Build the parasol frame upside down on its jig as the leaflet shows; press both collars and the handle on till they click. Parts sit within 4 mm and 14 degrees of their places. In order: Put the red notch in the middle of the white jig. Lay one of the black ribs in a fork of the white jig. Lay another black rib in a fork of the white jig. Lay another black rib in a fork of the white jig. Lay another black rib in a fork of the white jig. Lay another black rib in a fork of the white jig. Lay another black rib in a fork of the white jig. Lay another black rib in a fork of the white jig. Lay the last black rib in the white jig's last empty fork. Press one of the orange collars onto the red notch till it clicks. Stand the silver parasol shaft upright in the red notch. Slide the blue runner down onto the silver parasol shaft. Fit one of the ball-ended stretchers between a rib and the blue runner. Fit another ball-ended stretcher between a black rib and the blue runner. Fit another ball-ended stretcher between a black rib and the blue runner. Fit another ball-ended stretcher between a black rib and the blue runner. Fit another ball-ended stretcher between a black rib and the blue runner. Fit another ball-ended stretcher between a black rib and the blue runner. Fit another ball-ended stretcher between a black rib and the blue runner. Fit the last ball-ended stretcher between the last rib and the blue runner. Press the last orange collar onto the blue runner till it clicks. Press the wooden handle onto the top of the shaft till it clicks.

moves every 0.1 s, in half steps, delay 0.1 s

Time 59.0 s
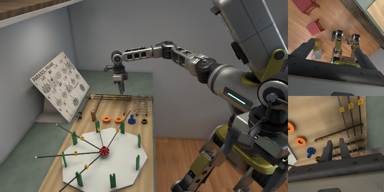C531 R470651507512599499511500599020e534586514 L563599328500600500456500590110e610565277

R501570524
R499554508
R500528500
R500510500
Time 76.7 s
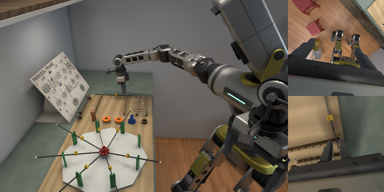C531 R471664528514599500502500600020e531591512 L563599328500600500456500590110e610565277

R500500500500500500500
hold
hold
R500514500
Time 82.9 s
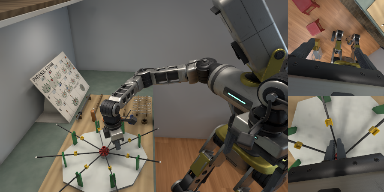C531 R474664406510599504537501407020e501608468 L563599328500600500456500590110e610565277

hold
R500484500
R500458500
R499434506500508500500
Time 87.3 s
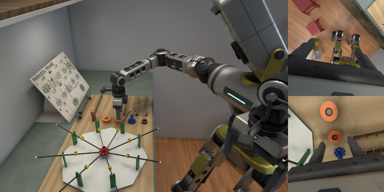C531 R469664464500600500502500600062e525595508 L563599328500600500456500590110e610565277

hold
R498514498
R494528497
R496536497
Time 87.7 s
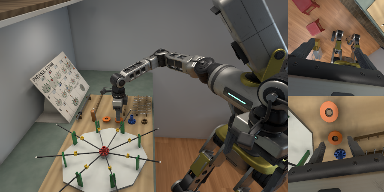C531 R469666464500600500502500600062e525595507 L563599328500600500456500590110e609565277

R498532498
R500518500
R500506500500500500470
hold
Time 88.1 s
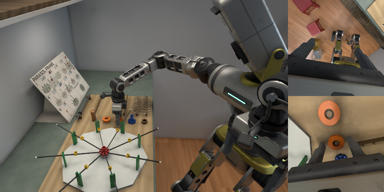C531 R468672464500600500502500600062e524598506 L563599328500600500456500590110e609565277

hold
hold
R500494500
R500472500
R500442500
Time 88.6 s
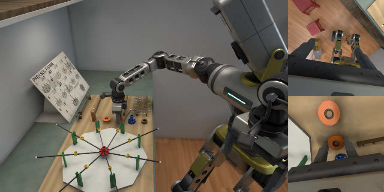C531 R468671464500600500502500600043e524598506 L563599328500600500456500590110e609565277

R500412498
R499396490
R494402458
R490424425e455508462
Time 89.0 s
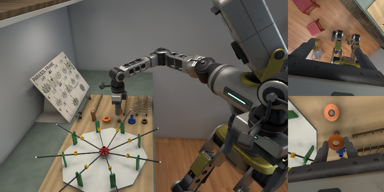C531 R468654463499600500502500600043e525594508 L563599328500600500456500590110e609565277

R486456397
R483482383
R484496377
R484496377
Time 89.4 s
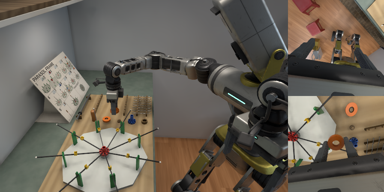C531 R466643443500600500502500600043e513597496 L563599328500600500456500590110e609565277

R484496377
R484498379
R485500385
R486504397e472498409
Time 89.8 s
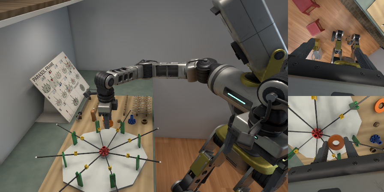C531 R462643417500600500502500600043e501602475 L563599328500600500456500590110e609565277

R491518429
R495530464
R499524490
R500508498
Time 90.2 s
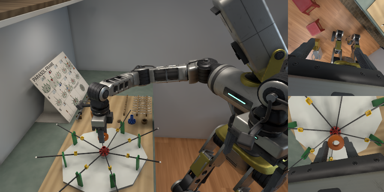C531 R460646401500600501502499600043e498603461 L563599328500600500456500590110e609565277

hold
hold
R498522502
R498544502
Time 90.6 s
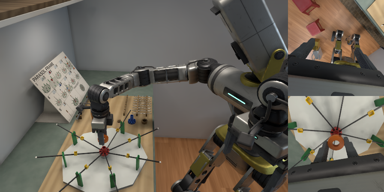C531 R460647400500600500502500600043e498603461 L563599328500600500456500590110e609565277

R498550502
R500540502
R500524500
R500508500
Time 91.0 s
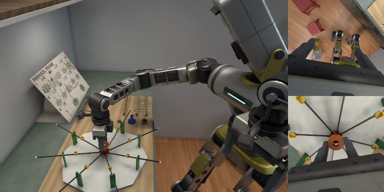C531 R460657401500600500502500600043e499607461 L563599328500600500456500590110e609565277

hold
hold
R500504500
R500508500
R500510498
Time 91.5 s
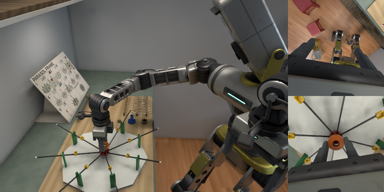C531 R460658401500600500502500600043e499608461 L563599328500600500456500590110e609565277

R500508498
hold
hold
hold
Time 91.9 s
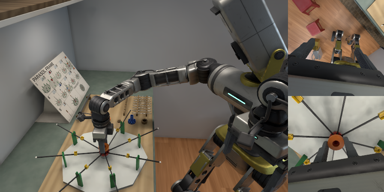C531 R460659401500600500502500600043e499608461 L563599328500600500456500590110e609565277

R500514500
R500526500
R500530500
R500526502
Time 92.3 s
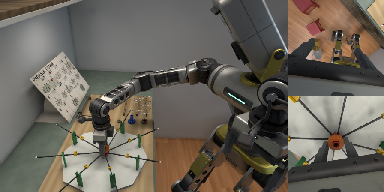C531 R460663401500600500502500600043e499609461 L563599328500600500456500590110e609565277

R500528502
R500536502
hold
hold
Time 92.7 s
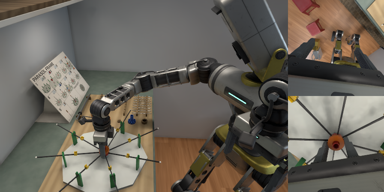C531 R460663401499600500502500600043e500610461 L563599328499600500457500590110e609565277

R500522502
R500510502
R500500500
R500492500
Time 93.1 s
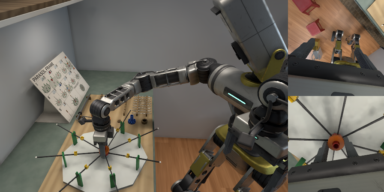C531 R460663401499600500502500600042e500610461 L563599328500600500456500590110e610565277

R500490500
hold
hold
hold
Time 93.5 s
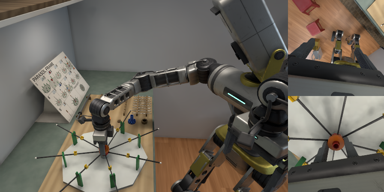C531 R460662401500600500502500600042e499610461 L563599328500600500456500590110e609565277

R500502500
R500506500
R500506500
R500502500500500500511
hold
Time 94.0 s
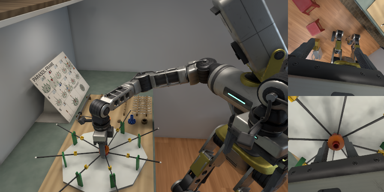C531 R460663401500600500502500600045e500610461 L563599328500600500456500590110e609565277

hold
hold
R500496500
R500474500
R500446500e492472503
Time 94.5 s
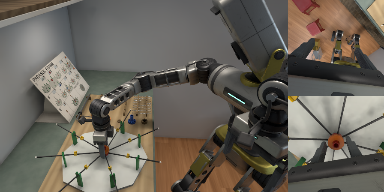C531 R460662401500600500502500600053e500610461 L563599328500600500456500590110e609565277

R500416502e488460504
R497400508502496502500e488456502
R489404536505482505500e495456521
R478420565510468511500
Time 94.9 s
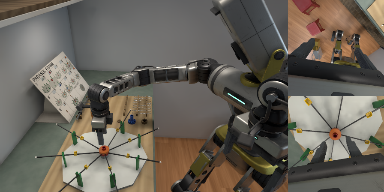C531 R459644402498600501499499600053e498603462 L563599328500600500456500590110e609565277

R470452595512456517500
R464482610515450520500
R461494616517446522500
R461496614517444522500
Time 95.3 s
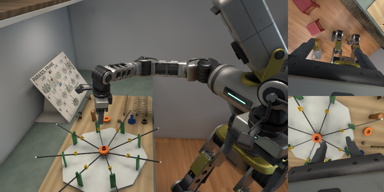C531 R454635420486599507472490595053e500596475 L563599328500600500456500590110e610565277

R460496612515444522500
R460496612515444520500
R460494612515444522500
R460498610515444522469
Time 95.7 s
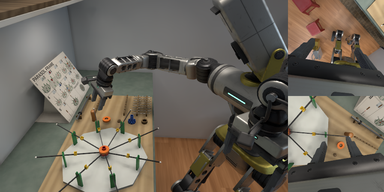C531 R444634447465593508436470570053e510594493 L563599328500600500456500590110e610565277

R455512605513444524500
R450528597507442525500
R449548585501440526500
R447558572497444527500
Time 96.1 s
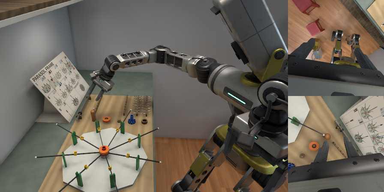C531 R434638469448585496420453536027e524591507 L563599328500600500456500590110e610565277

R451560557497452523500
R457554544496462519500
R460554534498466516500
R456564520498474514500
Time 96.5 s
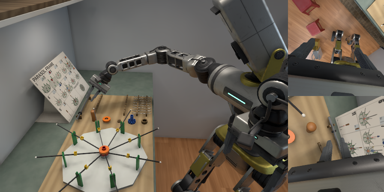C531 R425648480440577477420442512022e527592509 L563599328500600500456500590110e610565277

R454572506499482510500e452548456
R463564495501490504500e460542455
R472544488500496502500e469532462
R489526491
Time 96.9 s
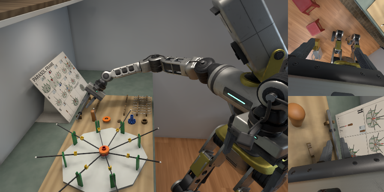C531 R416663482439572467423436501022e519601501 L562599328500600500456500590110e610565277

R497510496
hold
hold
R491508495
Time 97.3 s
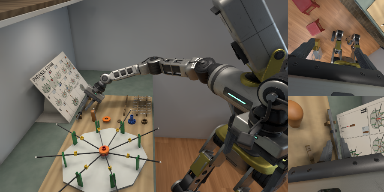C531 R415665481439572467423436501022e517603499 L563599328500600500456500590110e609565277

R485518492
R485522490
R489520493
R494512497
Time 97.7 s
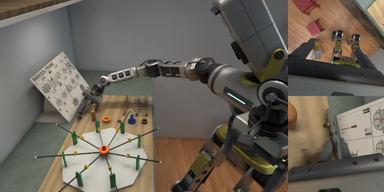C531 R412669480439572467423436501022e514606495 L563599328500600500456500590110e609565277

R498504498500500500478
hold
hold
hold
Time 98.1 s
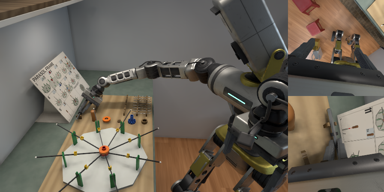C531 R412670480439572467423436501010e513607493 L563599328500600500456500590110e609565277

R500494500
R502474500
R504448499
R509422495504498503500
R518410485509492507500
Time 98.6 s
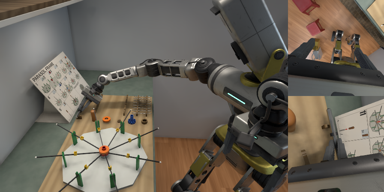C531 R412664480439572467423436501010e515604496 L562599328500600500456500590110e609565277

R533412471520486514500
R545422458529478520500
R552432449535474524500
R553438445538472525500
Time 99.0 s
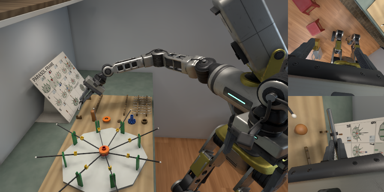C531 R417648475436571471429431488010e523594506 L563599328500600500456500590110e609565277

R553438443538472525500
R553438443538472525500
R553442441538472527500
R550448437538472527500
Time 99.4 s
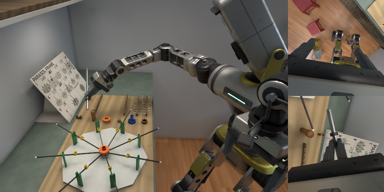C531 R430632462427565477451427452010e531588512 L563599328500600500456500590110e609565277

R547456431540472525500
R545466425540472525500
R541478416538472527500
R539488410538472527500
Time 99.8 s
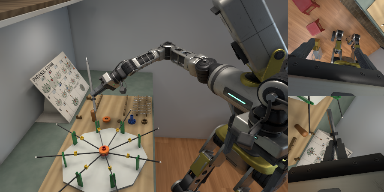C531 R440623448420556479477439424010e532587513 L563599328500600500456500590110e609565277

R538496406538472525500
R536500404538474525500e449524462
R536504402536474526500e446524455
R535502401536474526500
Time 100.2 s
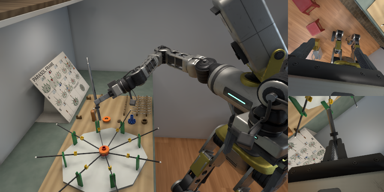C531 R449621428414546476505461408010e524592507 L563599328500600500456500590110e609565277

R537508402537474523500
R534514407535474524500
R528536426527480519500
R520556451518486514500
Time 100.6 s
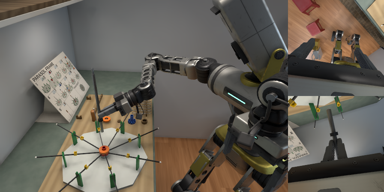C531 R456623407412537471528490404010e512598495 L563599328500600500456500590110e609565277

R509558477509492507500
R503548492
R500528500
R500510500500500500500
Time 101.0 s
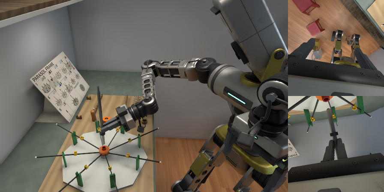C531 R459634400412534468534500406010e510605489 L563599328500600500456500590110e609565277

hold
hold
R498506500
R498514500
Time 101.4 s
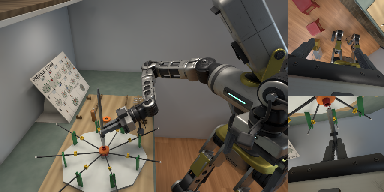C531 R459635400412534468534500406010e510606489 L563599328500600500456500590110e609565277

R498518502
R500516502
R500510500
hold
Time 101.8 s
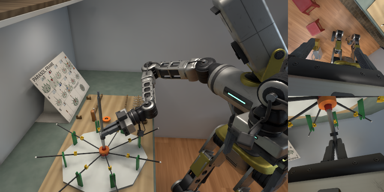C531 R459639400412534468534500406010e510607489 L563599328500600500456500590110e609565277

hold
hold
R500510502
R500520502
R500526500
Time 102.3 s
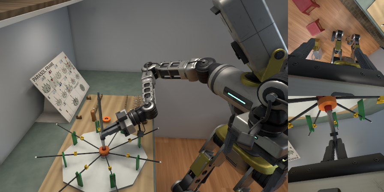C531 R459640400412534468534500406010e510607489 L563599328500600500456500590110e610565277

R500522500
R500514500e498500498
Re496494497
hold
